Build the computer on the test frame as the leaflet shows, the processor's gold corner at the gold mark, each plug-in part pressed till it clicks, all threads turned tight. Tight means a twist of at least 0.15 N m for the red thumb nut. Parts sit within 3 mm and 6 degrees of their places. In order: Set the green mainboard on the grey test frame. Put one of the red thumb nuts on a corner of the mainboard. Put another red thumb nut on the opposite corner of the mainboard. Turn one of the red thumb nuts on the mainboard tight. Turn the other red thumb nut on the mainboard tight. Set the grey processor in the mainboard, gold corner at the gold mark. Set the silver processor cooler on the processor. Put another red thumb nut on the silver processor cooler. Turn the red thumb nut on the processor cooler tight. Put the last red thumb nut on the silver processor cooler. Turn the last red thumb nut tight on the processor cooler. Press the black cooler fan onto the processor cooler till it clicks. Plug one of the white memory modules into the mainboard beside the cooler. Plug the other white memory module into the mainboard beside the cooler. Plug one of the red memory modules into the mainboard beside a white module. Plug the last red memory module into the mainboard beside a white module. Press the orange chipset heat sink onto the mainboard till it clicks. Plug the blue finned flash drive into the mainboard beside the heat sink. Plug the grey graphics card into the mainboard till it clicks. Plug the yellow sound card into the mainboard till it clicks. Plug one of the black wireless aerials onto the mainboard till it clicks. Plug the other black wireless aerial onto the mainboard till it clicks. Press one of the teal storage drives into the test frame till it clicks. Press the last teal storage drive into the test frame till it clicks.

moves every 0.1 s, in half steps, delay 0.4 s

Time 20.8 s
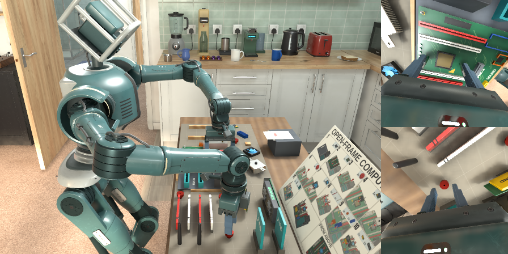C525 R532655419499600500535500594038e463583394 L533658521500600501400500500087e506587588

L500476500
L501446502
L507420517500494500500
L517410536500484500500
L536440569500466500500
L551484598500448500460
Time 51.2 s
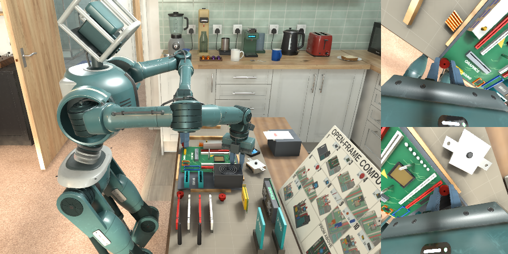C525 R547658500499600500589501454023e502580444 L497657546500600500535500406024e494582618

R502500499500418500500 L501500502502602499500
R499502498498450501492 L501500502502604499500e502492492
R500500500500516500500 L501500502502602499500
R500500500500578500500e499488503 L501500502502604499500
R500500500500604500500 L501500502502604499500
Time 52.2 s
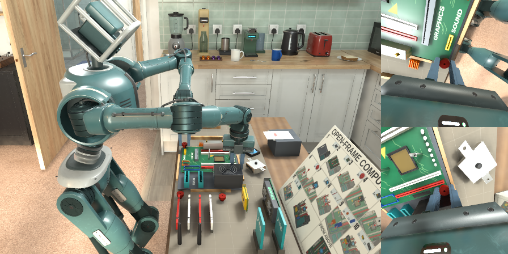C525 R547658500499600500598501479023e502581444 L497657546500600501400500504024e495580617

R499500498500398500500e501504497 L501500502500602500500e498494501
R500500500500396500500 L501500502500602500500
R501500502499418498500 L501500502500604500500
R500500500500452500492 L501500502500604500500e499494498
R500500500500516500500 L501500502500602500500
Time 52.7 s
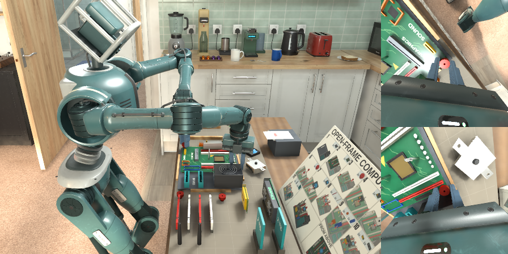C525 R547658500499600500599501487028e502581444 L497657546500600501449500586024e495580617

R500500500500576500500 L501500502500602500500
R500500500501602502500 L501500502500602500500
R500500500501604502496e500488504 L501500502500600500500e498494501
R500500500500582500500 L501500502500586500500
R501500502500556500500 L501500502500566500500
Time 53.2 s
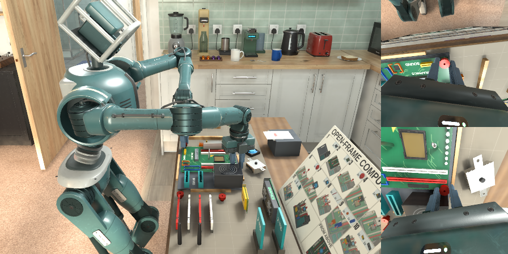C525 R547658500499600500598501519023e502582443 L497657546500600500543500590024e494579617

R501500502500528500500 L501500502500536500500
R501500502500510500500
hold
hold
R500500500500454500510 L501500502500472500510
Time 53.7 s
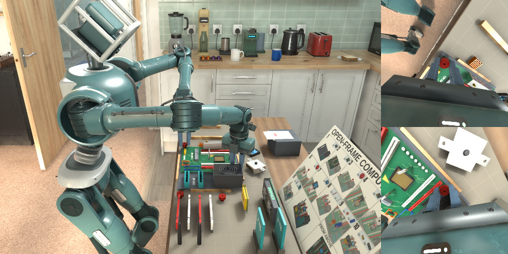C525 R547658500499600500585501448022e502580444 L497657546500600499594500534024e494578617

R500500500500408500505 L501500502500444500507
R500502500500394500500 L500500500500420500500e501498497
R501500497500396500500 L499500498500402500500
R501500497499420498500 L499500498500396500500
R500500500497452499492 L500500500500396500500
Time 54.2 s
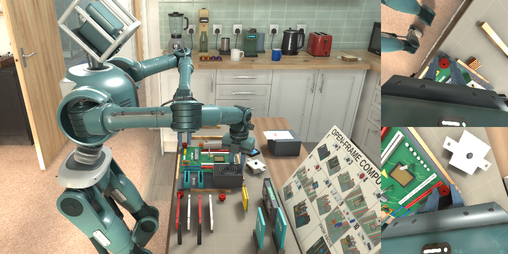C525 R547658500499600500595501467032e502580444 L498657546500600499589500545032e494578617

R498500501500516500500e500494504 L501500502500396500500e501498502
R501500502501578502500 L501500502499396498500
R500500500501604502500 L500500500499394498500
R500500500500604500496 L500500500498394501500
R500500500500582500500 L500500500498394501500e500500500
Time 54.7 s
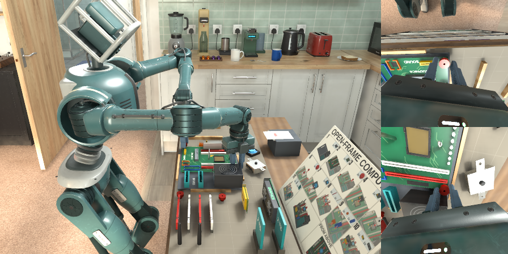C525 R547658500499600499596501528023e502582443 L498657546501600500508500600031e494579617

R501500502502546499510 L500500500500396500500
R501500502500482500505 L499500498500396500500
R500500500500424500500 L500500500500394500500
R499500498500398500500e500504500 L500500500500394500500e502500499
R501500497499396498500 L500500500500394500500
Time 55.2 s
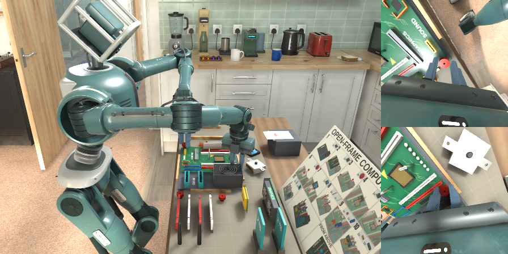C525 R547658500499600500589501454023e502580444 L498657546501600501426500567031e494580617

R500500500499416498500 L500500500500394500500
R500500500500452500492 L500500500500396500500e499502503
R500500500500516500500 L500500500500394500500
R500500500500578500500 L499500498500396500500
R500500500501604502500 L500500500500394500500e499500503
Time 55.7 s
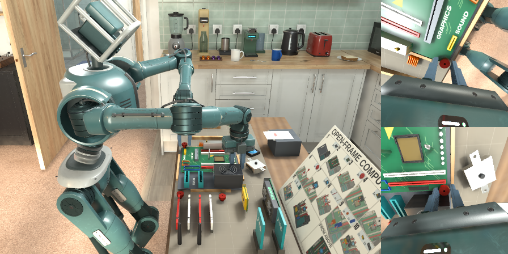C525 R547658500499600500595501530028e502582443 L498657546500600501407500464031e495581617

R500500500501602502496 L500500500499398498500
R500500500500582500500 L500500500499414498500
R501500502500548500510 L500500500500438500489
R500500500500484500505e501498502 L500500500500488500500
R500500500500424500500 L500500500500538500500
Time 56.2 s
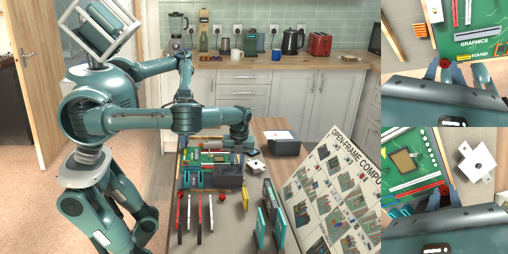C525 R547658500499600500598501479023e502581443 L498657546499600501470500404031e495581617

R500500500500396500500 L498500501500572500500
R502500499500396500500 L500500500501590502500e502492499
R500500500499420498500 L498500501501598502496
R500500500499452498492 L499500503500600500500
R500500500500516500500 L499500503500598500500
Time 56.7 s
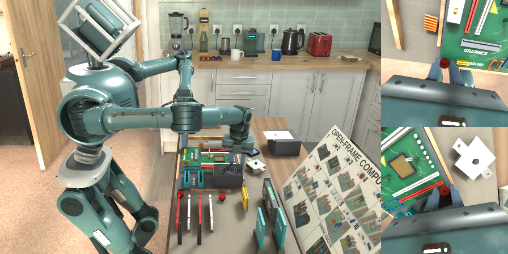C525 R547658500499600500599501487028e502581444 L497657546500600500485500401023e494582618

R500500500501576502500e500490504 L501500502502598499500e501492497
R500500500501604502500 L501500502502598499500
R501500502500604500496 L501500502500598500500
R501500502500582500500 L501500502500598500500e499494503
R501500502500550500510 L501500502502598499500
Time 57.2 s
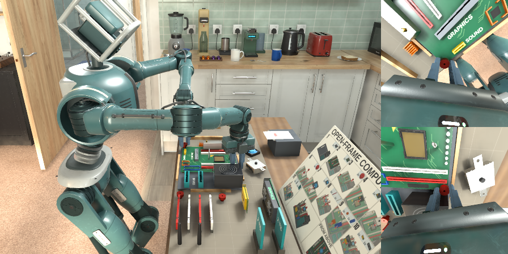C525 R547658500499600500598501519023e502582443 L497657546499600501412500453023e495581617

R501500502500482500505 L501500502502598499500
R501500502500422500500 L501500502500600500500
R499502498498396501500 L501500502500598500500e498494501
R501500497500398500500 L501500502500596500500
R500500500500420500500 L501500502500598500500
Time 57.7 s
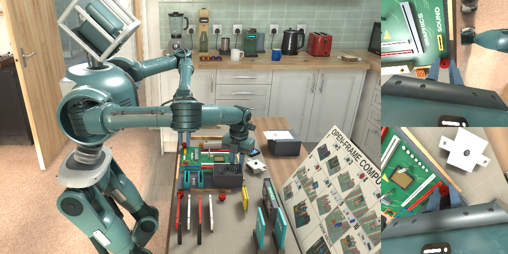C525 R547658500499600500588501453027e502580444 L497657546500600501410500543023e495580617

R500500500500452500492 L501500502500596500500
R501500502500516500500 L501500502500582500500e499492498
R500500500500576500500e500488504 L501500502500564500490
R501500502500602500500 L501500502500536500500
R501500502500602500496
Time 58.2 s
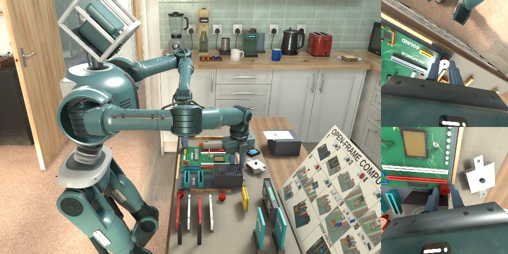C525 R547658500499600500594501534024e502582443 L497657546500600500481500598023e495580617

R501500502500584500500
R501500502500558500500 L501500502500502500500
R501500502500530500500 L501500502500514500500
L501500502500526500500
L501500502499532498500
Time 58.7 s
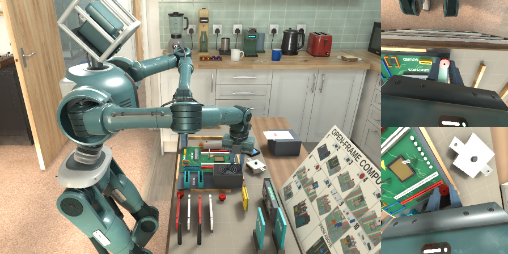C525 R547658500499600500593501463023e502581444 L497657546500600500520500598022e494579617

L501500502499530498500
L501500502502520499500
hold
hold
R501500502500454500510 L501500502500502500510
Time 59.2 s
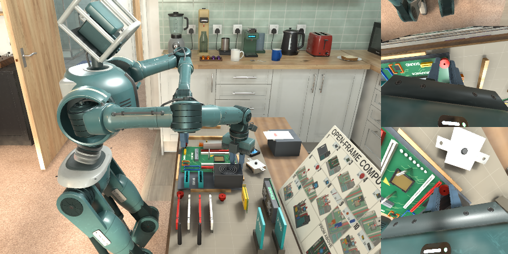C525 R547658500499600500584501446022e502580444 L497657546501600499538500593022e494579617

R501500502500408500505
R500500500500390500500
R502500499500396500500e500502500
R499500498500418500500
R500500500500452500492 L500496500500498500500
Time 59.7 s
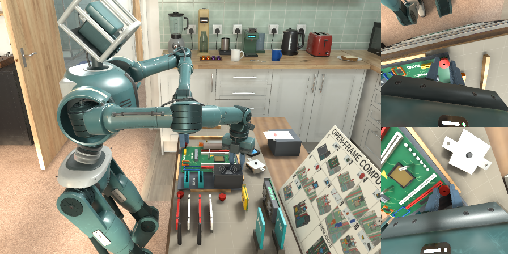C525 R547658500499600500594501467030e502580444 L497657546501600499543500590030e494579617

R500500500500516500500 L503478501500496500500
R500500500500578500500 L507458505500492500500
R500500500500604500500 L521458523500480500500
R500500500501602502496 L536470537500468500516
R501500502501582502500 L542484543500464500500
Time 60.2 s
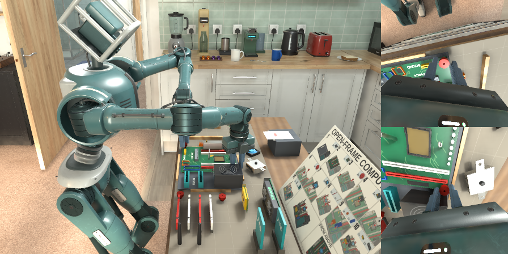C525 R547658500499600500594501535023e502582443 L497656546501600499543500590032e494579617

R501500502500548500510 L541494541500464500500
R501500502500484500505 L538498541500462500500
R500502500500424500500 L534500538500462500500e484496516
R499500498500398500500e499502498 L533502535500462500500
R499500498500398500500 L533502532500462500500
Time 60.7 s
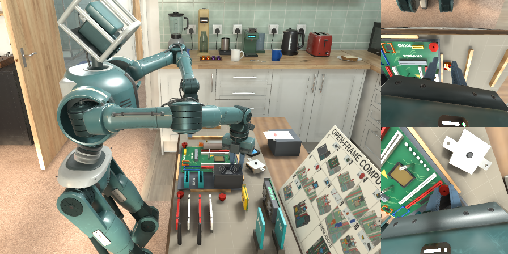C525 R547658500499600500589501454023e502581444 L506648554501600499519500598032e489575624

R500500500500416500500 L532502533502462499500
R500500500500452500492 L531502531502464499500
R502500499500516500500 L530502529500464500500
R500500500500576500500 L528502530500464500500
R500500500500604500500 L528504530500462500500
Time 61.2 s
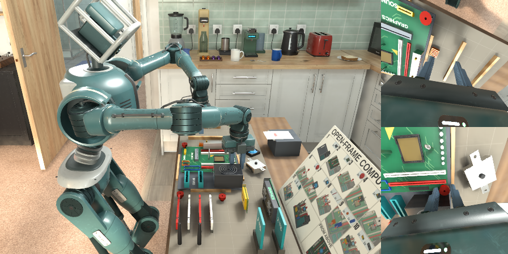C525 R547658500499600500597501524028e502581443 L515648564501600500482500598048e484576630

R500500500501604502496 L529504528500462500500
R500500500501582502500 L527502529500464500500e496498505
R501500502500548500510 L527502529500464500500e496496505
R500500500500484500505 L529502528500462500500e496498505
R500500500500424500500 L527502529500462500500
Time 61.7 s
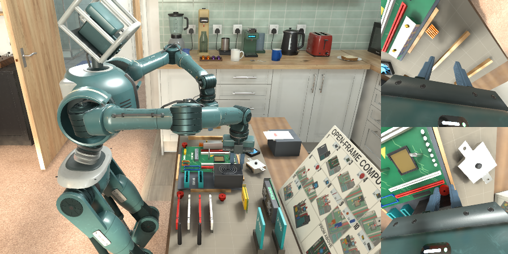C525 R547658500499600500598501479023e502581443 L523649573500600501449500586048e482577632

R499500498498398501500 L529500528500462500500
R500500500498396501500 L529502528500462500500
R500502500500418500500e500502500 L528504530499464498500
R500500500500450500492 L528502530499464498500
R500498500500516500500 L527502529500464500500
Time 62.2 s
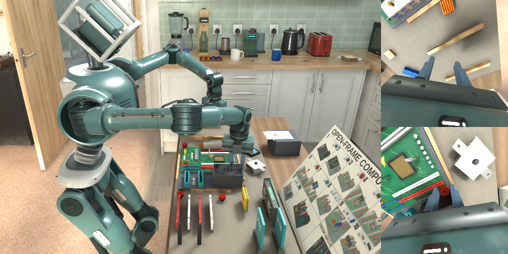C525 R547658500499600500599501487028e502581443 L531650580500600501422499562048e481577633

R500498500500576500500 L530502529500462500500
R500498500500604500500 L531502531502462499500
R500498500502604499496 L531502531502464499500
R501498502502584499500 L532504533500464500500
R501498502501548502510 L533504535500462500500
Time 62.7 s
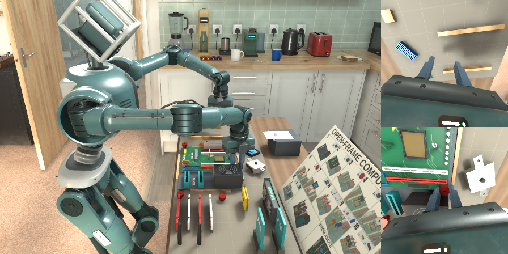C525 R547658500499600500598501519023e502582443 L539650588499600500405499531048e481579633

R501498502500484500505e499496503 L533506535500464500500e510498490
R500500500500424500500 L533508535499466498500
R499502498500396500500 L533508532499468498500
R499502498500396500500 L531512531500472500500
R500500500499418498500 L527516529500478500500
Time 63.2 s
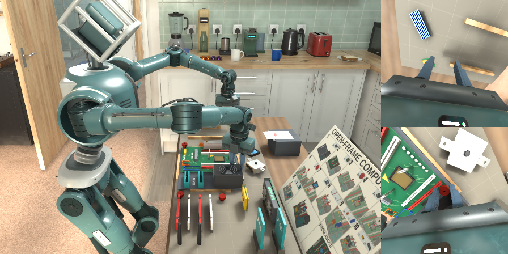C525 R547658500499600500591501459033e502580444 L548652598499600500400499492048e484580631

R500500500500452500492 L522520524502480499500
R500500500500516500500 L516522516502484499500
R500500500500576500500e500488504 L510524510500488500500
R500500500500604500500 L506520506499492498500
R500500500501604502496 L504514503499496498500
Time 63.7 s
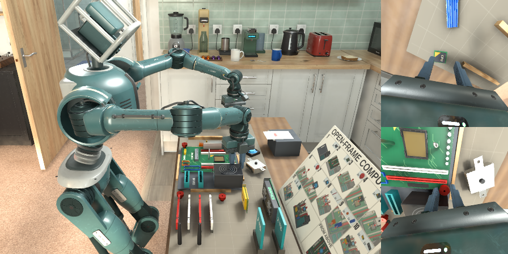C525 R547658500499600500594501534024e502582443 L556655606499600500405499468048e487582628

R500500500501582502500 L500508500
R500500500500548500510
R500500500500484500505
R500500500500424500500
R500502500500396500500
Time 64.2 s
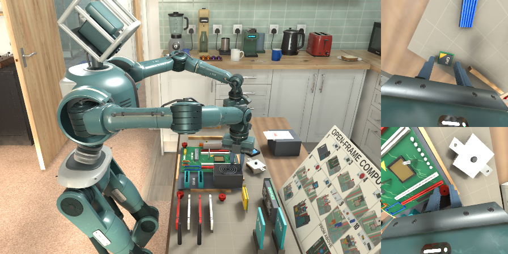C525 R547658500499600500593501463023e502581444 L558660608499600500408499460048e489585626

R500500500500396500500e500502500
R499500498498418501500
R500500500500452500492
R500500500500518500500
R500500500500578500500
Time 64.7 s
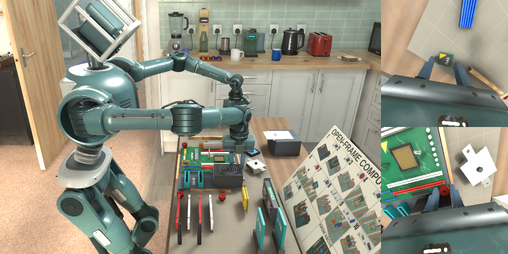C525 R547658500499600500600501508028e502582443 L558660608499600500408499460048e489585626

R500500500500604500500
R500500500500604500496
R500500500501582502500
R500500500503548501510
R500500500500484500505
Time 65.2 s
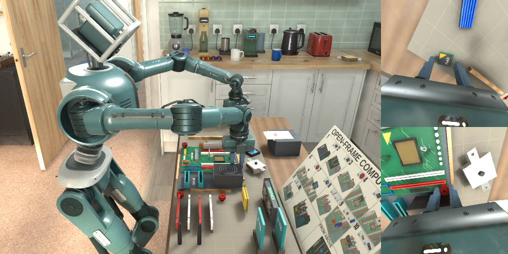C525 R547658500499600500600501500023e502582444 L558660608499600500408499460048e489585626

R500500500500424500500e501502502
R500500500500396500500
R502500499499396498500
R500500500499420498500 L500500500
R500500500500452500492
